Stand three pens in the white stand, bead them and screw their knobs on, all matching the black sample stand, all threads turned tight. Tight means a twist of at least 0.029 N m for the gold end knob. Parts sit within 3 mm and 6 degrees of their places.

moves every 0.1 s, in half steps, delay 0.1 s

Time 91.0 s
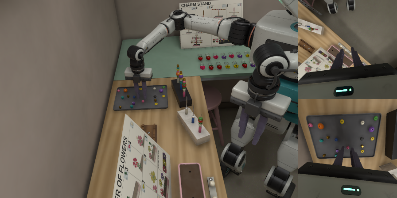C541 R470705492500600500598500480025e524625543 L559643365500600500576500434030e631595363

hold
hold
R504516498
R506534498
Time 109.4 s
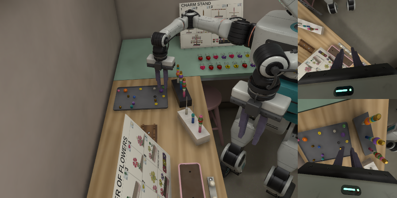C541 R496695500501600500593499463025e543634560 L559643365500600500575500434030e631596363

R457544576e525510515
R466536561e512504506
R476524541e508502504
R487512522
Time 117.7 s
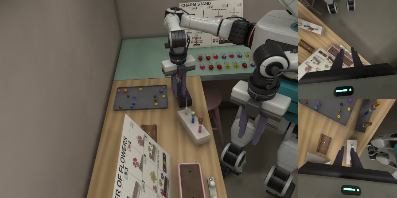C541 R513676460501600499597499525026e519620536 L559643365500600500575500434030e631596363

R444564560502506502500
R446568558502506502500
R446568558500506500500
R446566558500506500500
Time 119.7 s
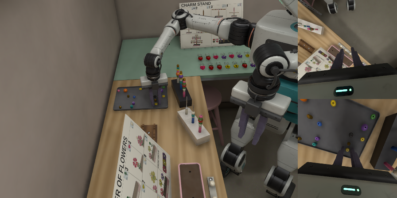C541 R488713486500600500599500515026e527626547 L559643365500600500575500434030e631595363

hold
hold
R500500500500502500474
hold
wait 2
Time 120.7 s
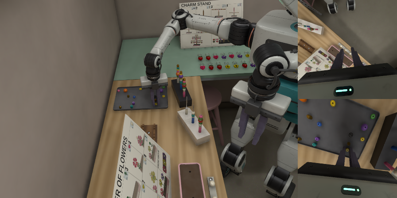C541 R488713486500600500599500514015e528626547 L558643365500600500576500434030e631596363

R510446488
R525430473
R540424457
R550428446
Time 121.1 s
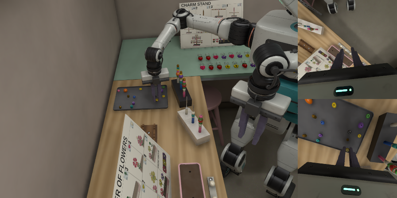C541 R492700482499600499599501514015e528626548 L559643365500600500576500434030e631596363

R554434440
R556436440
R556434440
R556434440
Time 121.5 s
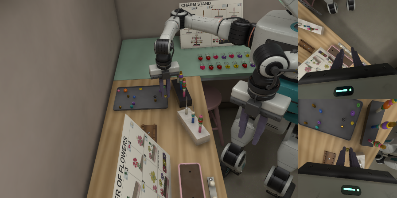C541 R504685469499600500599501514015e522623540 L558643365500600500576500434030e631596363

R558438438
R560448436e468468435
R563460432e471464431
R567476428e473468423
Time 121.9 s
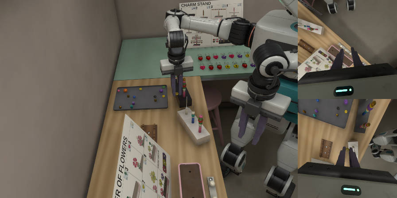C541 R515673457499600500599501514015e517619531 L558643365500600500575500434030e631595363

R560490436e479476429
R544500452e486484447
R525504471e493492472
R510502488
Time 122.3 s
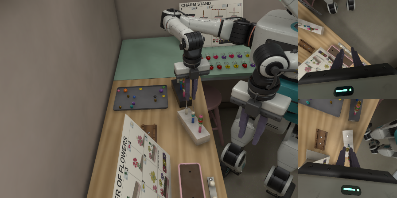C541 R529670442500600500599500514015e512613514 L559643365500600500575500434030e631595363

hold
hold
hold
hold
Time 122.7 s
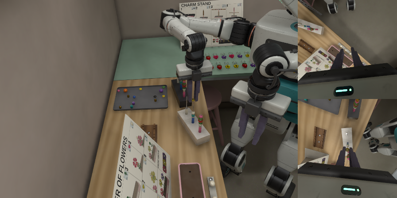C541 R529670442500600500599500514015e512613514 L559643365500600500575500434030e631595363

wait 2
R504512496
R506522492
R504524492
R502520498
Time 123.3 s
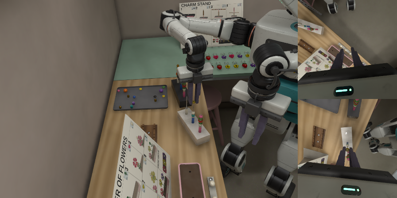C541 R530673441500600500599500514015e511613513 L559643365500600500576500434030e631595363

R500518500
R500518500500500500500
R500524500
R500532500
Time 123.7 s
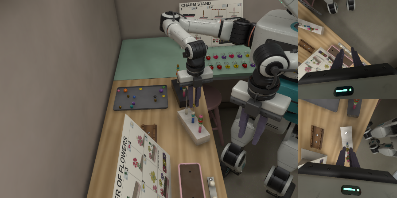C541 R530678441500600500599500515015e511615513 L559643365500600500576500434030e631595363

R500536500
R500534500
R500524500
R500514500
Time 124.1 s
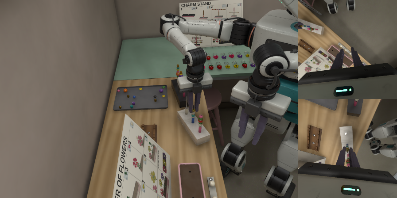C541 R530685441500600500599500514015e511617513 L558643365500600500576500434030e631595363

hold
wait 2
R500500500500500500518
hold
hold
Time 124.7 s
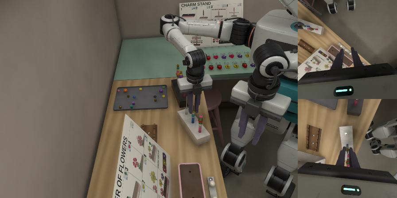C541 R530686441500600500599500514015e511618513 L559643365500600500576500434030e631595363

hold
hold
hold
R500488500
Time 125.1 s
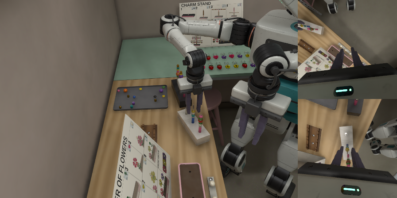C541 R530686441500600500599500514033e511618513 L559643365500600500576500434030e631595363

R500468500
R498446504500498500500
R491426514500496500500e508472512
R481438535500488500500
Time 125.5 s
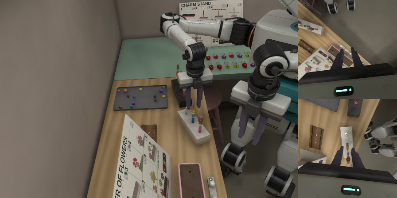C541 R530677441500600500599500515033e511616514 L559643365500600500576500434030e631595363

R468472565500476500500
R459504583502470500500
R459522586502472500500
R461532583502472500500
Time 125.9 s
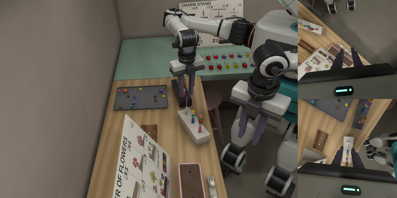C541 R521673458500600499594500535033e517619532 L558643365500600500575500434030e631596363

R461540581502470500500
R459548581502468500500
R459552581500470500500
R459550581500470500500
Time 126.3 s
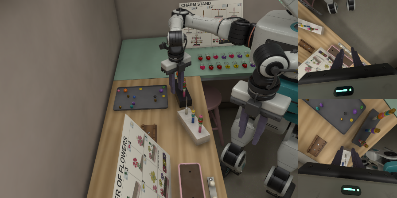C541 R513684476501600499583500555033e529626549 L558643365500600500575500434030e631596363

R459550583502470502500
R459552583502470502500e554520546
R459550581500470500500
R459550581500470500500
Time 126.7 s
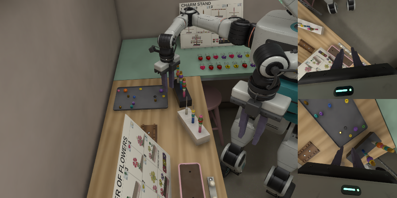C541 R503695494501600499569500573033e541630559 L559643365500600500576500434030e631596363

R461550581502472502500
R465542569502476502500e527504517
R474532551500482502500e520506511
R485518529500488502500e510504504
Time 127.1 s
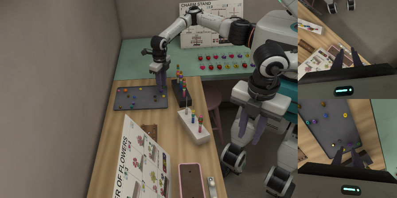C541 R496704509500600500554500584033e547630564 L558643365500600500576500434030e631596363

R496506512
hold
hold
hold
hold
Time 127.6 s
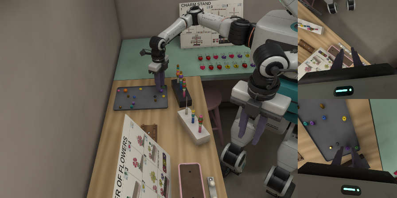C541 R495705510500600500552500585033e548630564 L559643365500600500575500434030e631596363

R502518500
R502536500
R502538500
R500530500
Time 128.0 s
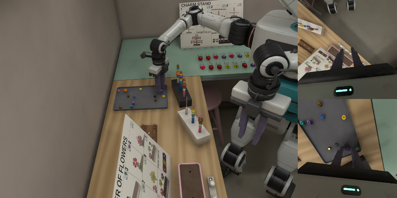C541 R496710510500600500552500585033e547630564 L559643365500600500576500434030e631596363

R500516500
hold
hold
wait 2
R500500500500500498467
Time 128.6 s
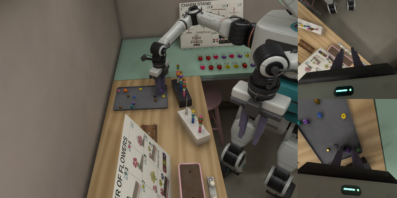C541 R496713510500600500552500585033e547630563 L559643365500600500576500434030e631595363

hold
R500500500500500500500
hold
hold
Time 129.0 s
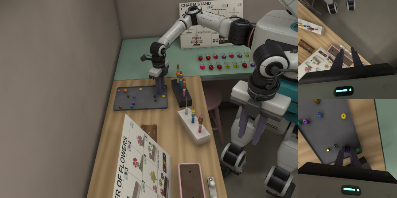C541 R496713510500600500553500585021e546630563 L559643365500600500576500434030e631596363

hold
R500488500
R502468498
R509450484e502508500
R520436459
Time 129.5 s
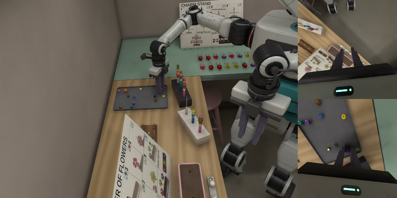C541 R496708510500600500552500585021e547630564 L558643365500600500575500434030e631595363

R528434437
R535442423
R539448417
R539448415
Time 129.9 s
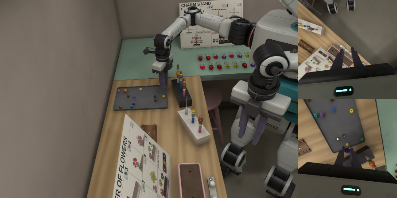C541 R503694495500600500553500585021e540629559 L559643365500600500576500434030e631595363

R539448415
R539448415
R539450415
R539450415
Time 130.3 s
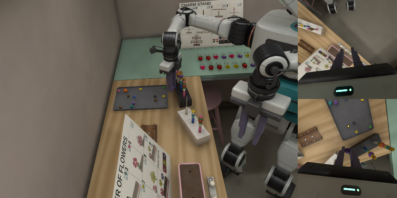C541 R510684479500600500553500585021e531626551 L559643365500600500576500434030e631595363

R539454413
R539460411
R541468410e455466410
R543476410e464462407
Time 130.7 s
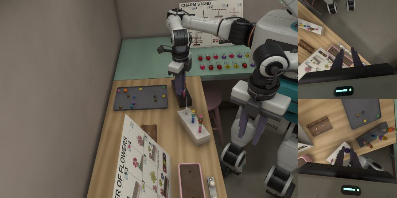C541 R519674460500600501553499585021e518620533 L559643365500600500576500434030e631595363

R537482421e475466419
R528490441
R515496465
R507500484
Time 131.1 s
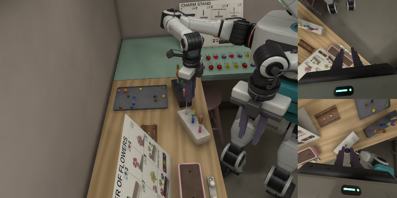C541 R528670442500600501553499585021e512613514 L559643365500600500576500434030e631596363

hold
hold
hold
hold
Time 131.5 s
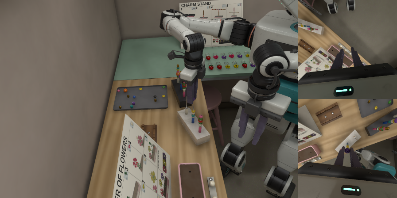C541 R528670441500600500553500585021e512613514 L559643365500600500575500434030e631596363

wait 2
R506510498
R512522498
R510524498
R504520498
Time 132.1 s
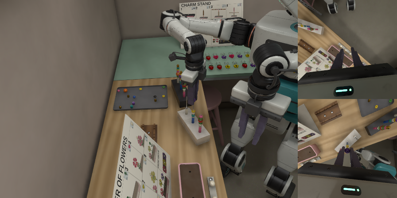C541 R530673441500600500553500585021e511614513 L559643365500600500575500434030e631596363

R500518500
R500518500
R500522500
R500526500
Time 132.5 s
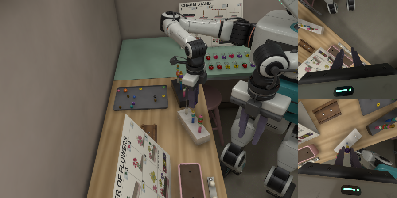C541 R530677441500600500552500585021e511615513 L559643365500600500576500434030e631596363

R500528500
R500526500
R500518500
R500512500
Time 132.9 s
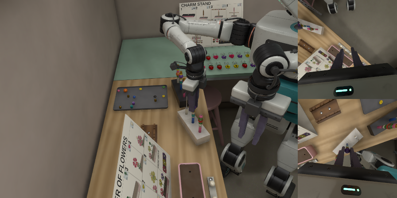C541 R530683441500600500553500585021e511617514 L558643365500600500576500434030e631596363

hold
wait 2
R500500500500500500510
R500500500500500500508
hold
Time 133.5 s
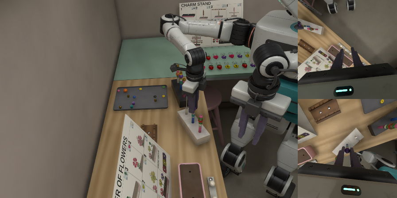C541 R530684441500600500553500585021e511618514 L559643365500600500576500434030e631596363

hold
hold
hold
R500490500
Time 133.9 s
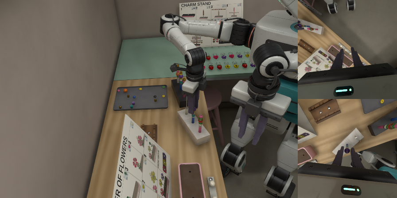C541 R530684441500600500553500585029e511618514 L559643365500600500576500434030e631596363

R500470500
R496450506500502500500
R485436517500506500500
R469448537500512500500
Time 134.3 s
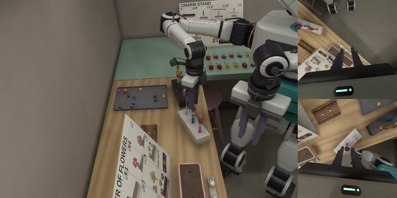C541 R529676442500600500554500584029e511616514 L559643365500600500576500434030e631596363

R452480560500522500500
R443508572502526500500
R443520570502526500500
R445526566502526500500
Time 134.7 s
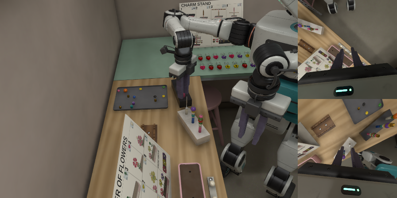C541 R517673457500600500568500573029e517619531 L558643365500600500575500434030e631596363

R445534570500528500500
R441538574500530502500
R439538574502528502500
R441536572502528500500
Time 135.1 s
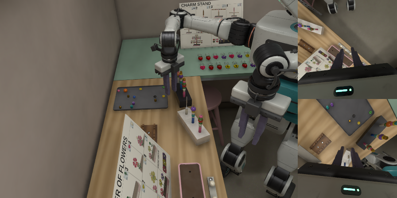C541 R504681472500600500582500557029e525624544 L559643365500600500575500434030e631596363

R441536572500528500500
R441538574500528502500
R441538574502528502500
R441538574502528500500e523510519
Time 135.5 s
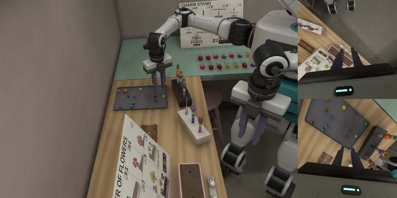C541 R491690489501600500593499537029e532626552 L559643365500600500575500434030e631596363

R439536574500528502500e519512515
R439536572500528502500e514508513
R441538572502528502500
R443538572502528502500
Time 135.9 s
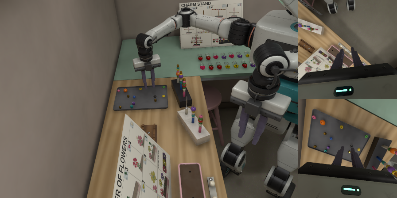C541 R478698505501600500599499517029e534628554 L559643365500600500575500434030e631596363

R443536570500526502500
R450530560500522500500
R462522545500518502500
R477512525502510502500
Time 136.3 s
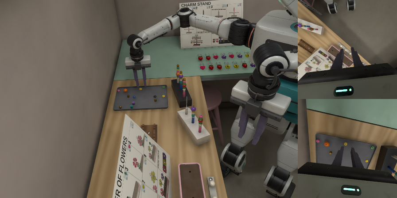C541 R468705518501600499600499499029e533627553 L558643365500600500576500434030e631596363

R492504510502504502500
hold
R500500500
hold
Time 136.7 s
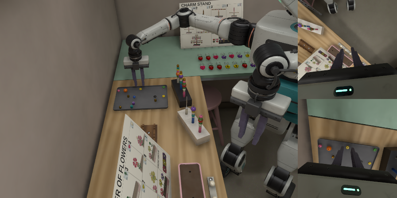C541 R466705519500600500600500497029e533627553 L559643365500600500576500434030e631596363

hold
R500500500500500500497
hold
R500510500
R502526500
R502536500
R502534500
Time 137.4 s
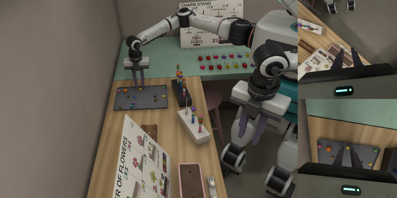C541 R467708519500600500600500497026e532627553 L559643365500600500576500434030e631596363

R500522500
R500510502
hold
hold
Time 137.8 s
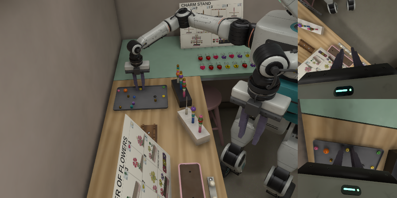C541 R467713519500600500600500497026e532627552 L558643365500600500575500434030e631596363

hold
hold
R500498500500500500474
hold
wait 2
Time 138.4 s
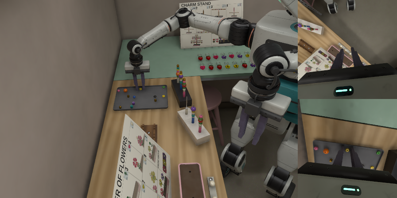C541 R467713520500600500600500497026e532627552 L559643365500600500576500434030e631596363

hold
hold
R500490498
R500470498
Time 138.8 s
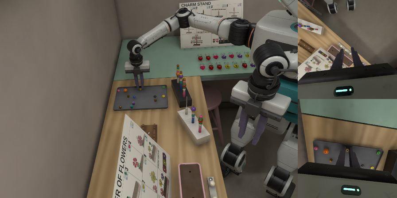C541 R467713520500600500600500497015e532627552 L559643365500600500576500434030e631596363

R511452484
R531442463e516508511
R546442444
R557452432
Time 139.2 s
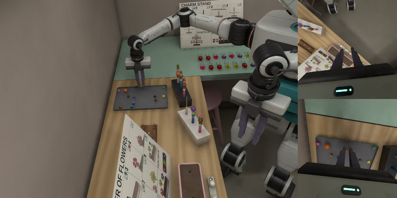C541 R471702514499600500600501497015e535628555 L558643365500600500575500434030e631595363

R561462426
R563464424
R563462422
R561462422498500498500
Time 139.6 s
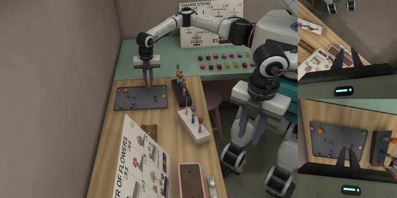C541 R484693498499600501600501497015e534627554 L559643365500600500576500434030e631596363

R561462424
R563462424
R563462424
R561462424
